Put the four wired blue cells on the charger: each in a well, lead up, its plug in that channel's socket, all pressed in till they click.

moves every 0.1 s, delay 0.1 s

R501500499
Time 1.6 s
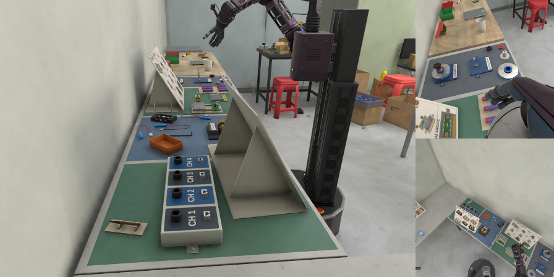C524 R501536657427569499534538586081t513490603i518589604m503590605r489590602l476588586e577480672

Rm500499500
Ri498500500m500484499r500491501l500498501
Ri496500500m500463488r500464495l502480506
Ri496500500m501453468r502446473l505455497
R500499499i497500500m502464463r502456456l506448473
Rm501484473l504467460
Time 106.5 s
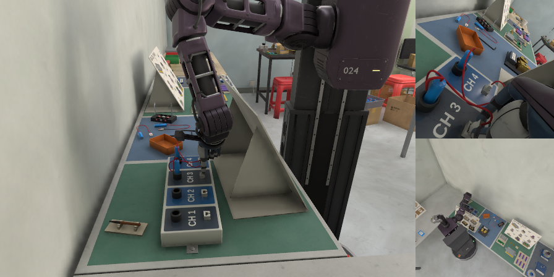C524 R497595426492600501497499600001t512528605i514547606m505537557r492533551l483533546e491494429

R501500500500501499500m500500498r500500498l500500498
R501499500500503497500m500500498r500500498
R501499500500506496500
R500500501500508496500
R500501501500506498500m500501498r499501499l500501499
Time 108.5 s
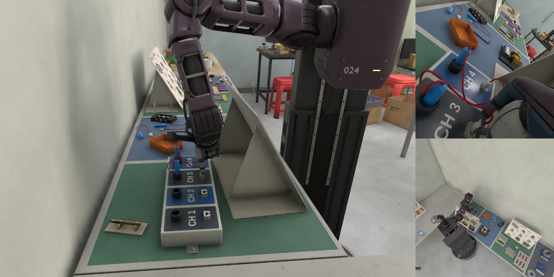C524 R497596426497600501507499600001t510529605i514547606m505538552r492535547l482535543e489495432

R499503497514498490500
R500503497514497489500e503518486
R501502498508498493500
hold
R501502501
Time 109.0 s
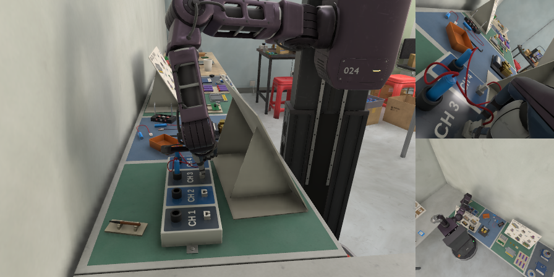C524 R496596425509598517503483598001t511529605i514547606m505538552r492535547l482535543e490500428

R501502501500499500500
hold
hold
R501503502498502501500t506532484i506469482r500501500
R501503502496504502500t507536480i508465477
R500504502495504502500t507537480e498498506
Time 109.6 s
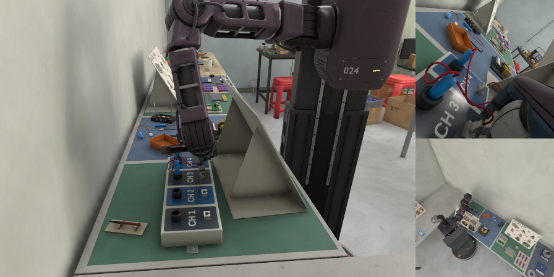C524 R497596425509598515504485599001t510529604i514547606m505538552r492535547l482535543e489500430

R499505502496503502500e500497501
R500506501t508536480e502499495
R501506501e502502494
R501507501e501504496
Re500506498
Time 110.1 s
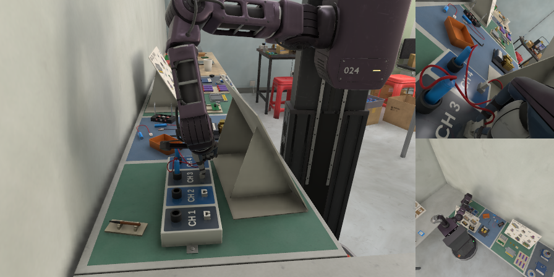C524 R496596425507599510508489599000t508530604i513547606m505538552r492536547l482535543e490499429

hold
R500505501
hold
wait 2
R500505500502501501500
R499504500504502501500
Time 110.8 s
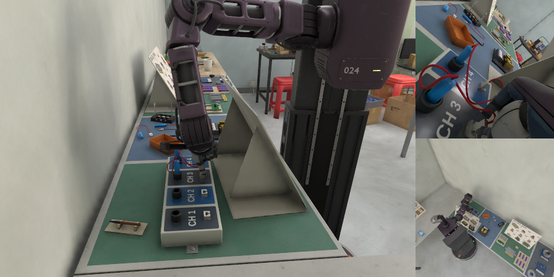C524 R496597425507599510508489599000t507530604i513547606m505538552r492536547l482535543e490499429

R499504500504502500500e505503487
R498504500503501500500e506501486
Re505499489
R499505501501500501500
hold
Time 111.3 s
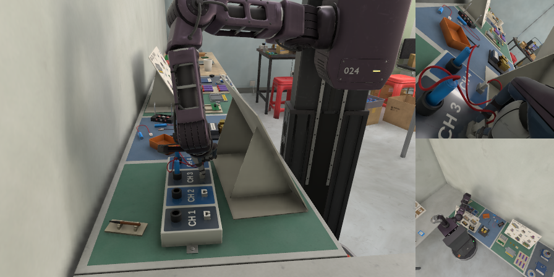C524 R496597425507599515511484598000t506531603i513547606m505538552r492536547l482535543e492499425

R501505502
hold
hold
R500504501
hold
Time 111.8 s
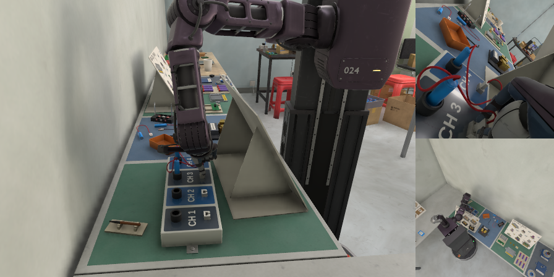C524 R496597425507599515511484598000t506531603i513547606m505538552r492536547l482535543e492499425

hold
R501503501t511532484i507468480m500500501
R501501501t508517493i503483491m500498503r500499503l500500501
R501501501t507497500i500503498m500499508l501498504
R501500501500499501500t506490501i498510500m500500505r500499505l501498506
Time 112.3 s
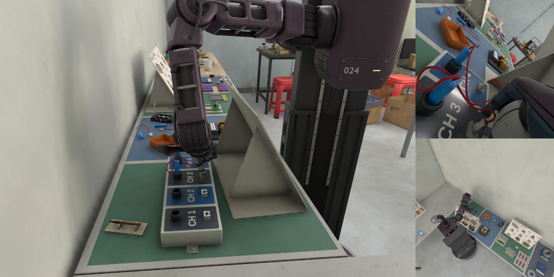C524 R496597425507599515511484598000t508530604i516548605m505536556r492535549l482535544e492499425

R502499502498496503500t506490501i497511500m500500505
R503498501494492505500t504491501i497510500m500499503
R504497501492490506500t501497500i499503500m500499503r500500502
R504497501492490507500m500500502l500500501
R503497502493490507500t499501500i500498500r500500502l500500501e505487495
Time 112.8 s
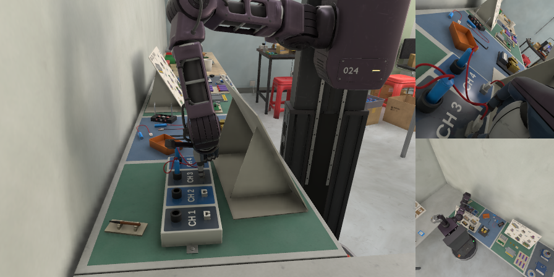C524 R496596425498600506500494600015t513520604i512559605m505536562r492534554l482533549e492494426

R502498502493491507500t499501500
R502499501495494504500
Rr500499501
hold
hold
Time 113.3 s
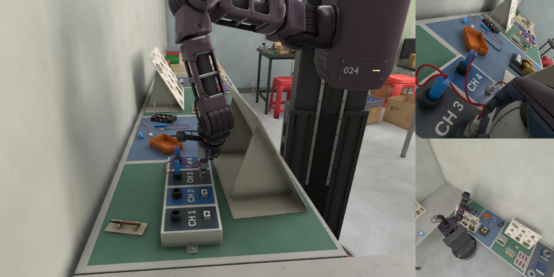C524 R497596426492600499492500600014t513521604i512558605m505536562r492534556l482533550e493491424

hold
hold
hold
R501500501
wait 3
R498498498t500505500i500495500
R496496497
Rt500505500i500495500
Rt500504500i501495500
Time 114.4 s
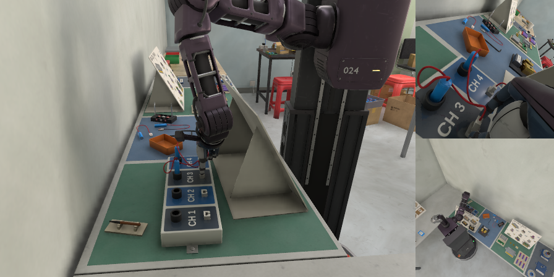C524 R495595425492600499492500600008t513525604i513554605m505536562r492533556l482533550e493491425

Rt500504500i501495500
Rt500504500i501495500
Rt500505500i500499500
Rt500504498i500495498r500500499
Rt501510496i502488495m500500498r500500498l500500499
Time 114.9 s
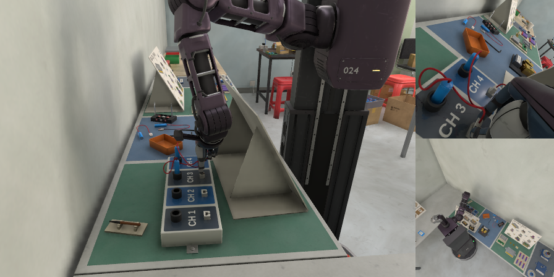C524 R495595425492600499492500600002t513529605i513551606m505536562r492533556l482533550e493491425

Rt501516493i503482492m500500497r500500497l500500498
R502499500t502517494i503483493
R503500500t502517494m500500497r500500497l501500498
R504500499m500500497l501500498
R504501499r500500498
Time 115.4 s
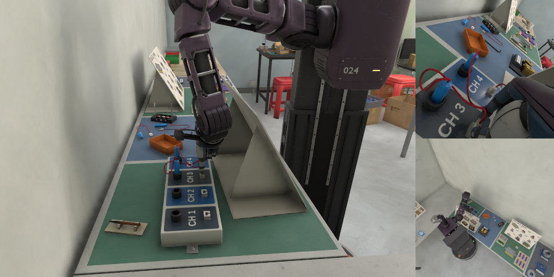C524 R496595425492600499492500600001t513529604i513549605m505537559r492533552l482533547e493491424

Rm500500497r500500498l500500498
hold
Rm500500497r500500498l500500498
hold
hold
R502501500502504501500t502519492i504482492m500501498r500501499l500501499
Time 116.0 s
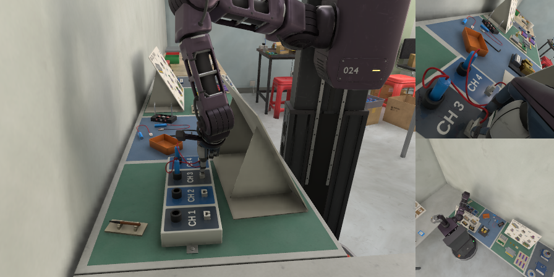C524 R497595425492600499492500600001t513529604i513549605m506537554r492533549l482533544e494491424

R503502499504508501500
R504502498504509500500i504481492
R503502499502507500500r499501499l500501499
R500502501498499500500
R498502502494491500500
